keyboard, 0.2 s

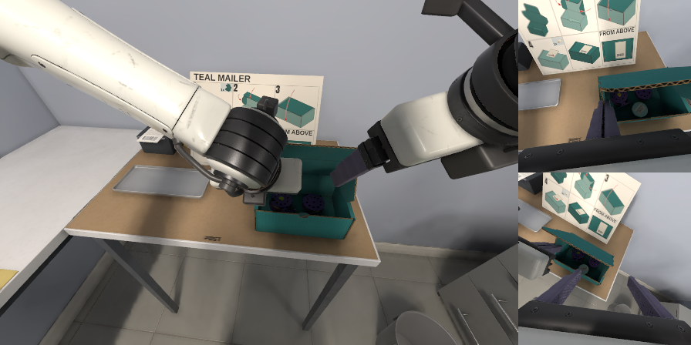R 181 197 236, 4 83 56, 96 -18 20, 110. L 5 315 304, 6 81 58, 100 -1 -10, 2. Head 10 41. Camera 437, 0 66 75, 100 0 0

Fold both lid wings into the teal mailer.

R> a8 r27 w10 k1 q7 l4 L> x2
